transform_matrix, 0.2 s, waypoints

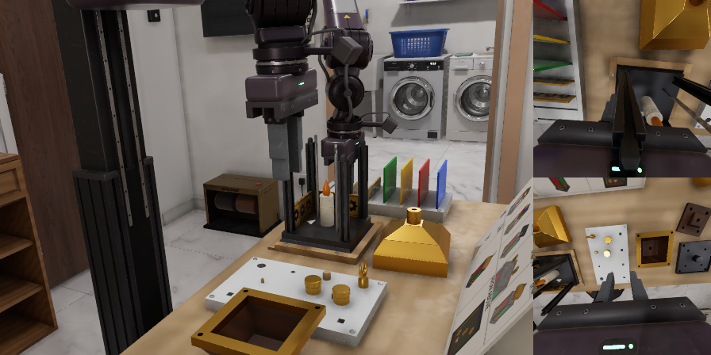R 492 -265 206, 0 0 -100, 0 -100 0, 28. L 452 73 52, 0 1 -100, -1 -100 -1, 18. Base. Camera 758 -798 376, -47 83 -29, 88 47 -6
right matrix: 1.000 -0.002 0.002 0.492 -0.002 -1.000 0.001 -0.265 0.002 -0.001 -1.000 0.206; gripper: 0.028
left matrix: 1.000 -0.006 -0.003 0.452 -0.006 -1.000 0.005 0.073 -0.003 -0.005 -1.000 0.052; gripper: 0.018
base: 0.000 0.000 0.000

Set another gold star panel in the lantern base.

right matrix: 1.000 -0.003 0.003 0.492 -0.003 -1.000 0.000 -0.265 0.003 0.000 -1.000 0.206
left matrix: 1.000 -0.005 -0.003 0.451 -0.005 -1.000 0.005 0.073 -0.003 -0.005 -1.000 0.068
